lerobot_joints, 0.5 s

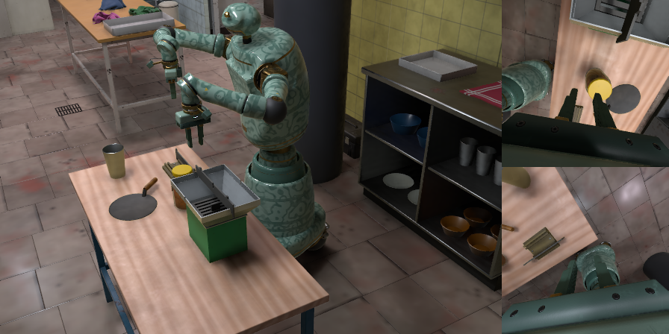R joints 119 26 -86 110 144 -117 137, 449 -67 265, 0 0 -100, -22 -98 0, 32. L joints 111 72 -78 104 146 -135 0, 483 406 260, 0 1 -100, 99 13 0, 30. Torso joints 197. Base. Camera 860 2062 1111, -29 -82 -49, -94 35 -4
{"right_j1.pos": 118.7, "right_j2.pos": 25.7, "right_j3.pos": -85.7, "right_j4.pos": 110.0, "right_j5.pos": 144.1, "right_j6.pos": -116.7, "right_j7.pos": 137.2, "right_grip.pos": 29, "left_j1.pos": 110.8, "left_j2.pos": 72.2, "left_j3.pos": -78.3, "left_j4.pos": 104.3, "left_j5.pos": 145.8, "left_j6.pos": -134.9, "left_j7.pos": 0.5, "left_grip.pos": 27, "t1.pos": 197.2, "forward.pos": 0.0, "left.pos": 0.0, "turn_left.pos": 0.0}

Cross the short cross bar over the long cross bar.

{"right_j1.pos": 118.7, "right_j2.pos": 25.7, "right_j3.pos": -85.7, "right_j4.pos": 110.1, "right_j5.pos": 144.1, "right_j6.pos": -116.7, "right_j7.pos": 137.2, "right_grip.pos": 29, "left_j1.pos": 105.3, "left_j2.pos": 61.6, "left_j3.pos": -80.3, "left_j4.pos": 116.0, "left_j5.pos": 136.8, "left_j6.pos": -122.5, "left_j7.pos": 14.3, "left_grip.pos": 27, "t1.pos": 197.2, "forward.pos": 0.0, "left.pos": 0.0, "turn_left.pos": 0.0}
